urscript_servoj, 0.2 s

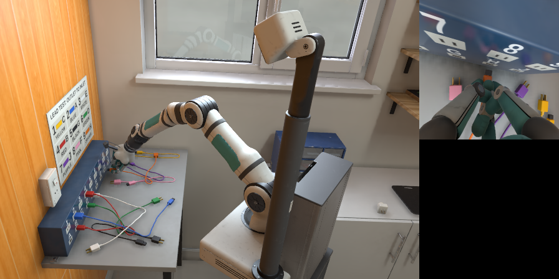R joints 4 51 76 42 27 53, 836 18 48, 53 26 -81, 6 -96 -27, 11, tips 0 24 108, -22 9 82, 4 8 141, 4 -7 129, -15 -9 147. Torso joints 672. Base. Camera -285 824 944, 51 -71 -48, -80 -60 5
servoj([0.0764, 0.8952, 1.3327, 0.7403, 0.4643, 0.9205])
rq_move(237)
set_thumb([0.000, 0.024, 0.108])
set_index([-0.022, 0.009, 0.082])
set_middle([0.004, 0.008, 0.141])
set_ring([0.004, -0.007, 0.129])
set_little([-0.015, -0.009, 0.147])
set_torso([0.672])
set_base([0.000, 0.000, 0.0000])

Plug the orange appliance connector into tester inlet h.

servoj([0.0707, 0.8969, 1.3301, 0.7288, 0.4556, 0.9305])
rq_move(222)
set_thumb([0.000, 0.028, 0.100])
set_index([-0.020, 0.007, 0.094])
set_middle([-0.009, -0.008, 0.124])
set_ring([0.009, -0.012, 0.122])
set_little([0.002, 0.003, 0.135])
set_base([0.000, 0.000, 0.0001])
